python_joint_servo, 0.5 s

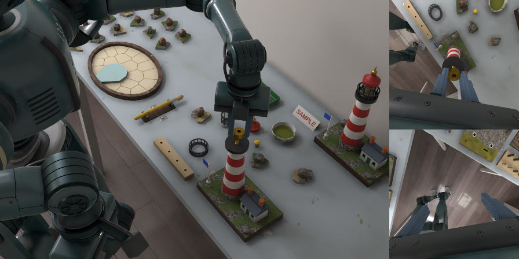R joints -7 123 19 118 -56 83 -146, 347 -332 1176, 0 0 -100, 0 -100 0, 110. L joints 88 29 -83 92 -91 97 158, 483 109 1054, -1 1 -100, 100 10 -1, 25. Torso joints 462. Base. Camera 583 -626 1850, -18 66 -73, 97 26 -1
right.servo_j([-0.114, 2.153, 0.324, 2.065, -0.977, 1.450, -2.554])
right.gripper.move(0.110)
left.servo_j([1.542, 0.511, -1.454, 1.611, -1.589, 1.684, 2.766])
left.gripper.move(0.025)
torso.move(0.462)
base.move(0.000, 0.000, 0.000)

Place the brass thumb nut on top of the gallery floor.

right.servo_j([-0.113, 2.154, 0.326, 2.063, -0.976, 1.451, -2.555])
left.servo_j([1.544, 0.516, -1.479, 1.622, -1.587, 1.660, 2.772])
left.gripper.move(0.015)
torso.move(0.461)
